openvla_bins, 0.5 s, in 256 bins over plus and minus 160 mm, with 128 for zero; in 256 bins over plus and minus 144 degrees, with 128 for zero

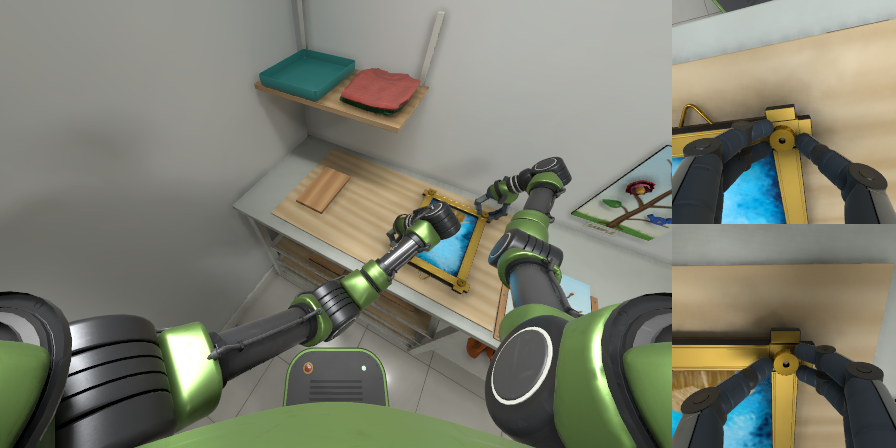R 576 -42 861, 3 58 81, 89 35 -29, 20, tips 0 -19 146, 12 19 147, -12 18 147. L 219 84 774, 3 60 80, -68 -57 45, 21, tips 0 19 146, 12 -19 146, -12 -19 146. Base. Head 0 55. Camera 1538, 0 -57 -82

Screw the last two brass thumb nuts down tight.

129 127 129 128 158 171 5 128 134 126 128 124 126 128 124 127 129 127 129 128 158 171 4 128 119 124 128 134 126 128 134 126 128 128 128 128 128
